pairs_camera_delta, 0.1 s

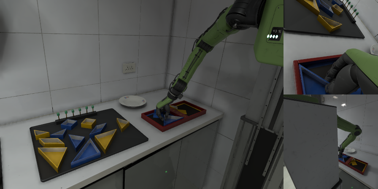R 134 145 1065, 12 94 32, -98 7 16, 0, tips 14 39 124, 23 53 125, 6 53 125, -10 43 55. Base. Camera 550, 6 -93 -36

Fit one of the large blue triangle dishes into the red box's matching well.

position x=+0 y=+4 z=+2 rotation rx=+0.3 ry=-0.1 rz=+0.4 thumb thumb_x=+0 thumb_y=+16 thumb_z=-6 index index_x=-1 index_y=-5 index_z=-2 middle middle_x=-1 middle_y=-7 middle_z=-4 ring ring_x=+0 ring_y=+0 ring_z=+0
